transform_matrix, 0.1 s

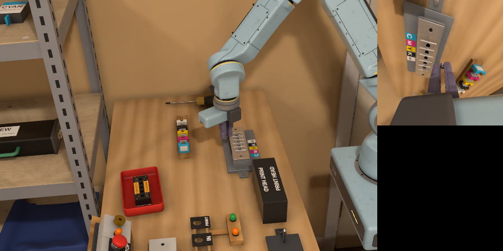R 481 -73 942, 1 0 -100, 88 47 0, 7. Base. Camera 592 1047 1755, -1 -82 -57, -100 5 -7
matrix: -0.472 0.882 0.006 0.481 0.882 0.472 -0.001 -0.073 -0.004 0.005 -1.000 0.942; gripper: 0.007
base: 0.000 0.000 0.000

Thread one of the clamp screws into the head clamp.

matrix: -0.573 0.819 -0.002 0.456 0.819 0.573 0.000 -0.038 0.001 -0.002 -1.000 0.941; gripper: 0.000
